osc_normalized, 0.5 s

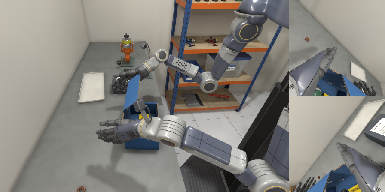R 595 -98 186, 32 92 -25, 80 -40 -46, 29, tips 56 104 74, 27 143 97, 4 154 102, -18 145 97, -40 123 85. L 593 97 188, 33 -91 -24, -79 -41 46, 29, tips 55 -104 74, 27 -143 97, 4 -153 102, -18 -144 97, -39 -123 85. Base. Camera 494 525 616, 2 -79 -61, -100 -3 1

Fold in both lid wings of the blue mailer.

[-0.188, 0.077, -0.002, 0.008, -0.008, -0.029, 0.38, 0.000, 0.000, 0.000, 0.000, 0.000, 0.000, 0.000, 0.000, 0.000, 0.000, 0.000, 0.000, -0.002, 0.011, -0.012, -0.182, -0.081, -0.005, 0.005, 0.000, 0.033, 0.39, 0.000, 0.000, 0.000, 0.000, 0.000, 0.000, 0.000, 0.000, 0.000, 0.000, 0.000, 0.000, -0.004, 0.009, 0.012, 0.000, 0.000, 0.000]
